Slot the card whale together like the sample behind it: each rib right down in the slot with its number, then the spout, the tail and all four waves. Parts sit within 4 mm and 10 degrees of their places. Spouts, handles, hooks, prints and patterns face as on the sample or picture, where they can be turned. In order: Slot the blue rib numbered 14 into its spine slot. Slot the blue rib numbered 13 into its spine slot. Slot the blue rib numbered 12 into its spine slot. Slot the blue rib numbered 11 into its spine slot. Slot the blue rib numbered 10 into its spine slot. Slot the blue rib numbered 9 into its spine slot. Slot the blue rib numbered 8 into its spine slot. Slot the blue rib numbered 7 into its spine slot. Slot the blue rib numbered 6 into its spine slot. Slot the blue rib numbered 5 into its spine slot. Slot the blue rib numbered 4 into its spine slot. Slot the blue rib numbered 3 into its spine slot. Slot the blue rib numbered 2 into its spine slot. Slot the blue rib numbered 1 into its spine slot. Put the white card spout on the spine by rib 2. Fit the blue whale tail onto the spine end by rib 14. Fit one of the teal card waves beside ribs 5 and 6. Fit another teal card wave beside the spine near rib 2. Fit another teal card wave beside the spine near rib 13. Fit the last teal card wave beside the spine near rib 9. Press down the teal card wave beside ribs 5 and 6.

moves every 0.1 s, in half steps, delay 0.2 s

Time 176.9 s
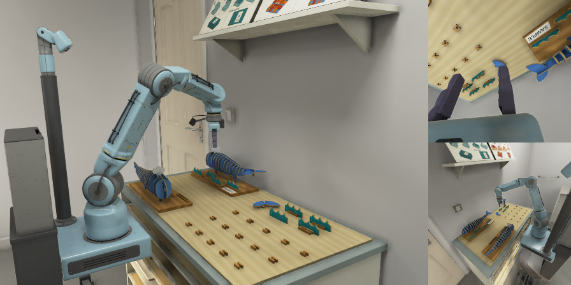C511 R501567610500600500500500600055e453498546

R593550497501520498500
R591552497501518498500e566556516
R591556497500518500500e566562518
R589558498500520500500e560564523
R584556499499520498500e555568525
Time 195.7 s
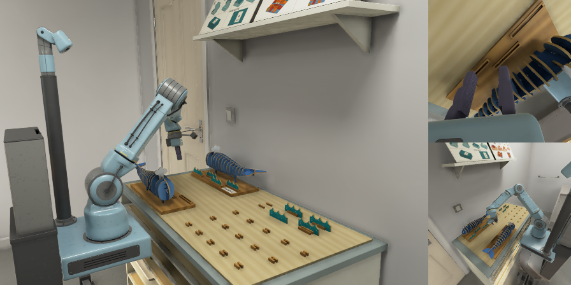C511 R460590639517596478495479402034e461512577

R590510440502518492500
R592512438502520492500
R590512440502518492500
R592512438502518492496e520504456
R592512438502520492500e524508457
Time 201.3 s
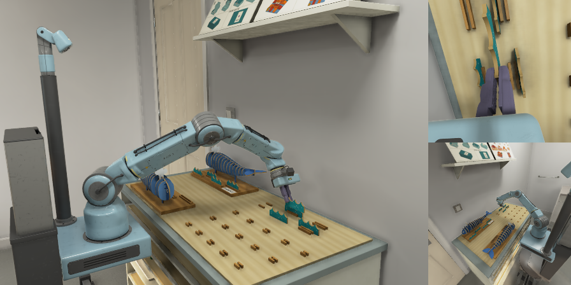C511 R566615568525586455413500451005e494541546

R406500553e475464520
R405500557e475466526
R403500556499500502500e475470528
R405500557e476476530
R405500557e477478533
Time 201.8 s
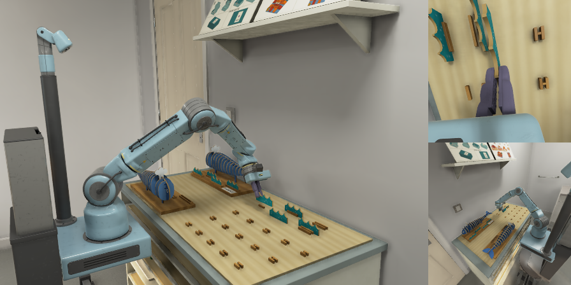C511 R540615583525585454413499451004e487529551

R405500557498500501500e479482535
R406500555e480486538
R406500555e479490540
R405498557e479490542
R408498555498500501500e480494546
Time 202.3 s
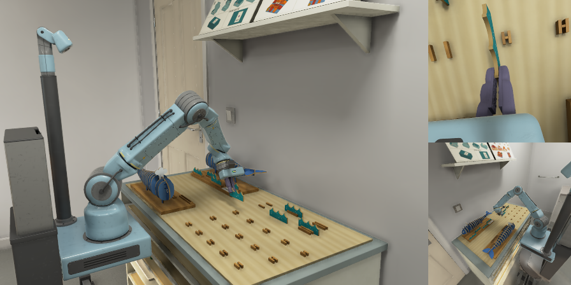C511 R514615598525585453413497450004e480523560

R406500555e479498548
R403500556e478500550
R406500555e478502552
R408500555498500501500e477506556
R406500555e474510557
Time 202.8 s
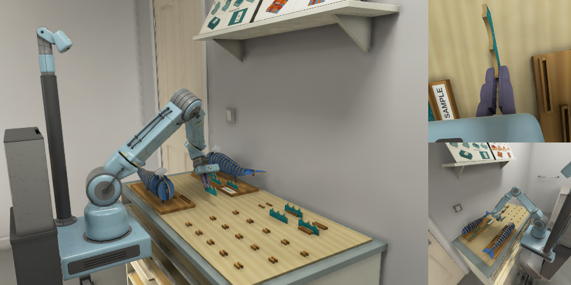C511 R488614613525584452413497450005e474522573

R406500555e472512558
R406500555e469514560
R403500556498500501500e466516563
R406504555e466520565
R413512551e467524561
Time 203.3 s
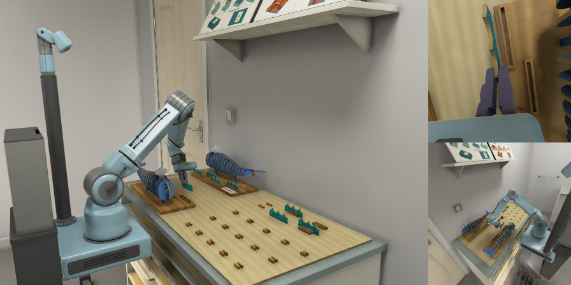C511 R461614628524583450413496450004e467524588

R436522537e477528549
R459528523498500499500e486528538
R483518509
R495506503
R500500500
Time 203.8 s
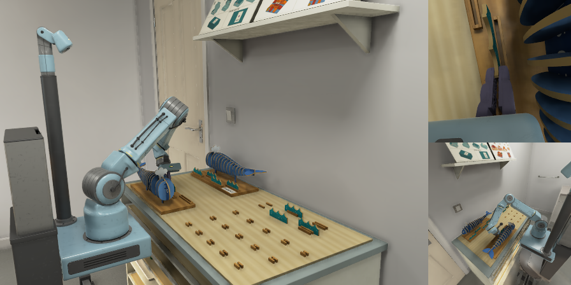C511 R444619638524582449413495450004e459530603

hold
R500500500499500502500
R500502500496500507500
R500506500491500514500
R501508498488500517500
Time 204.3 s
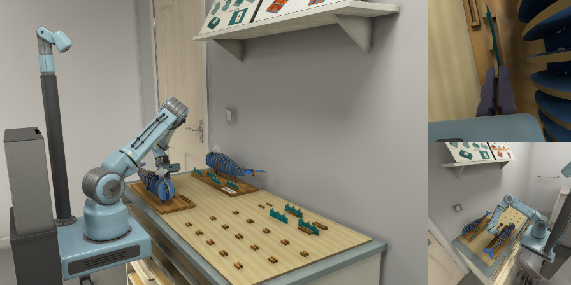C511 R444619638522582448414492450004e460532604

R501506498486500519500
R499506498486500519500
R498506499489500515500
R500506500493500508500
R500506500
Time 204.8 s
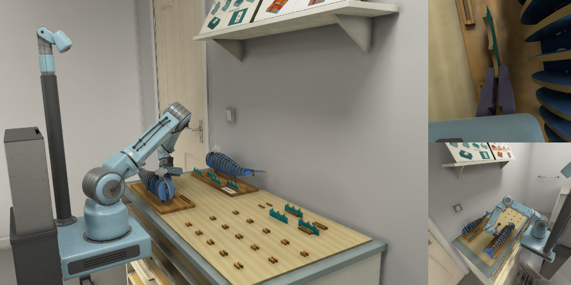C511 R443621638510579439416473452004e462536605

hold
R500502500
R502504501
R503504503
R503504505501500496500
R503504505504500493500
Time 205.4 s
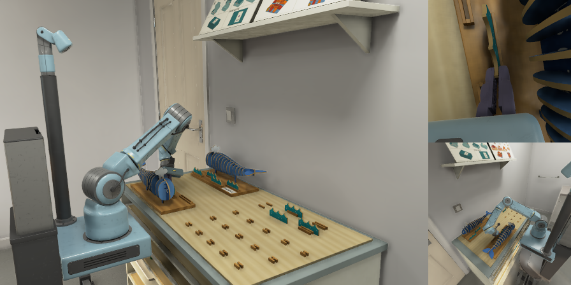C511 R444621638508578437417470453004e462538606

R499504504509500486500
R497506503510500480500e492492500
R495506503513498479500
R496508501514500481500
R494510500517500486500
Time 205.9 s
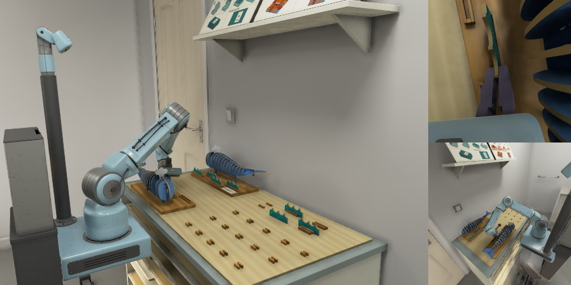C511 R443622639517579441414482452005e460537607

R496512499518500495500
R499510496520500504500
R501510496513500506500
hold
hold
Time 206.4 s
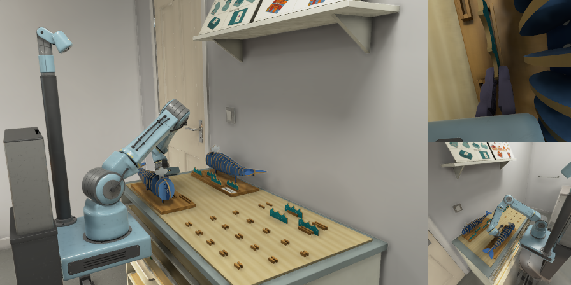C511 R442623639523585453413496450005e461533604

R501500496
R501490496501500502500
R503482497505502504500
R506478502509502505500
R507484504512500508500
R508494502514500509500e528496471
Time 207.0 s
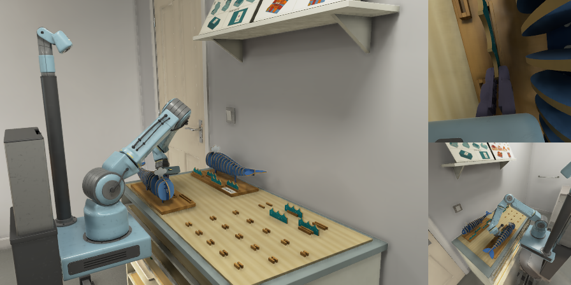C511 R443622638521587455413495451005e462532601

R506496502511500505500
hold
hold
hold
R502502501499500502500
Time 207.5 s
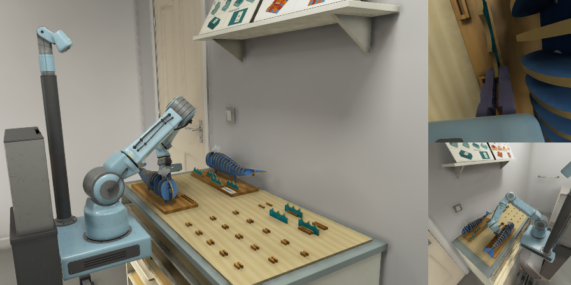C511 R444620639516592464413495450004e467530595

R502504501496500507500
R502504501492498512500
R504504501488498517500
R504504499485498521500
R506504500485498521500
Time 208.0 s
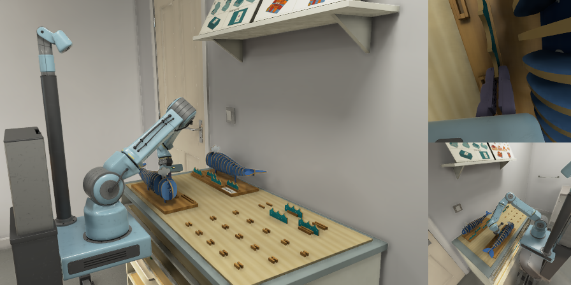C511 R444620639511591461414489450004e468532596

R504504501487498515500
R502504501493498508500
R500506500
R500504500500500500500
R500506500
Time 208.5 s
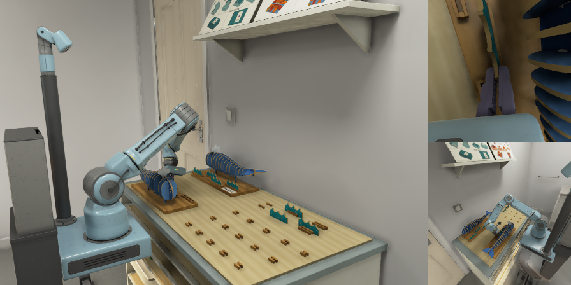C511 R445621639498587451418471451004e470537598

R500506500
R500500500
hold
hold
hold
hold
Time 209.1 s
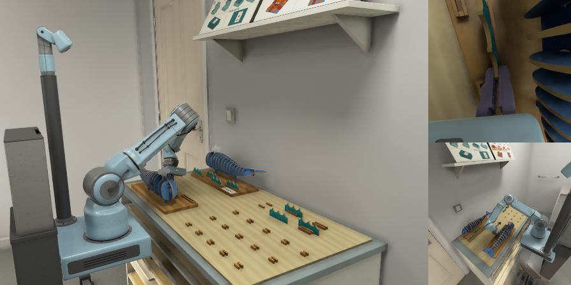C511 R445622639498587451418471451004e470537598

hold
R501500502
R503500505
R503502505501500498500
R501502504504500493500
R497504503510500480500
R492506500515500473500
R492508500516500476500
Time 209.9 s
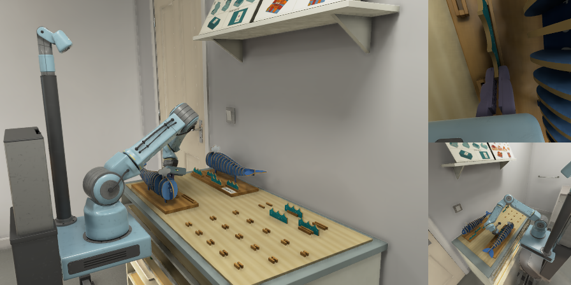C511 R445622640502588453417475450004e470537598

R494510500517500484500
R494512498518500497500
R497510495517502505500
R500508494510502507500
hold
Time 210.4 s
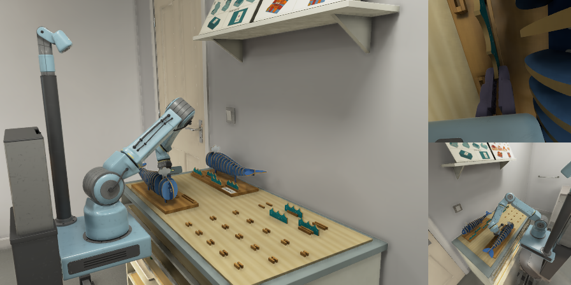C511 R444623640516593466415496448005e466531597

R501506498501500502500
hold
R501504498
R501496496e506502494
R501488496e507496490
R504484499507500504500
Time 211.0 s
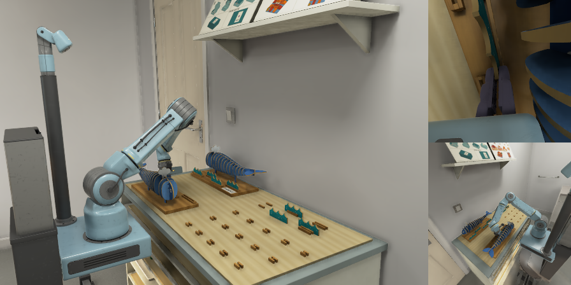C511 R444624640514594469414496448005e468531595

R506486502514500509500
R508490502517502512500
R508492502515502511500
R504496501508500507500
hold
